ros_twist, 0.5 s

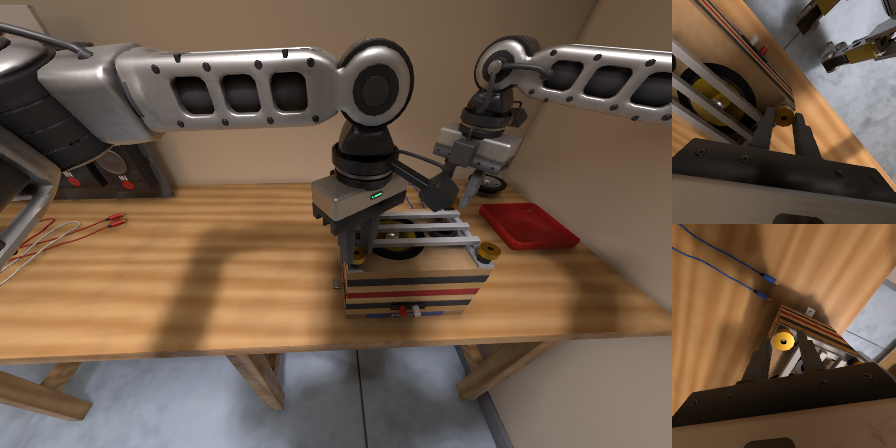R 494 -230 1063, 0 0 -100, -76 -64 0, 36. L 353 -31 1062, 0 0 -100, -58 81 0, 26. Base. Head 0 40. Camera 125 0 1302, 76 0 -64, 0 -100 0

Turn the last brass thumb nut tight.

right_twist: {linear: {x: 0.001, y: 0.000, z: 0.000}, angular: {x: 0.00, y: 0.00, z: 0.29}}
right_gripper: {position: 0.036}
left_twist: {linear: {x: 0.000, y: 0.000, z: 0.000}, angular: {x: 0.00, y: 0.00, z: 0.00}}
left_gripper: {position: 0.000}
cmd_vel: {linear: {x: 0.000, y: 0.000}, angular: {z: 0.000}}
head: {pan: 0.00, tilt: 0.00}
